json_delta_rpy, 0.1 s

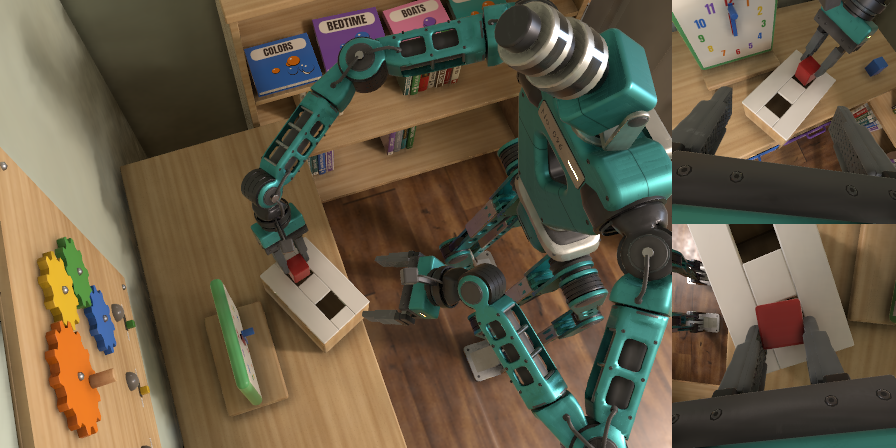R 564 -66 141, -11 40 -91, 96 26 0, 37. L 441 93 306, 65 -41 -64, -53 -85 0, 94. Camera 612 421 1491, -11 -37 -92, -95 31 -1

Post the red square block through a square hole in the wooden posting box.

{"right": {"position": {"x": 0.1, "y": -0.3, "z": -0.3}, "rotation": {"roll": 0.0, "pitch": -0.2, "yaw": 2.2}, "grip": 0.23}}
